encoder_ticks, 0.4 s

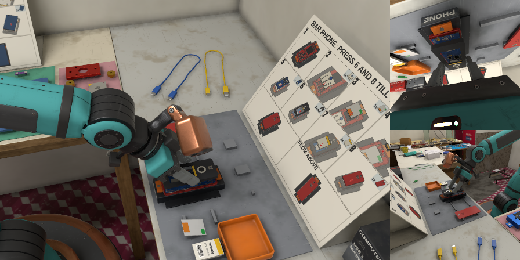R joints 27 -29 139 7 32 -11, 444 -181 56, 58 -22 -78, 36 93 0, 51. Camera 155 -583 649, 44 57 -69, 80 -60 1
2357,1724,3629,2130,2407,1925,51

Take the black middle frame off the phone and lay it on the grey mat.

2210,1789,3572,1954,2400,2191,41
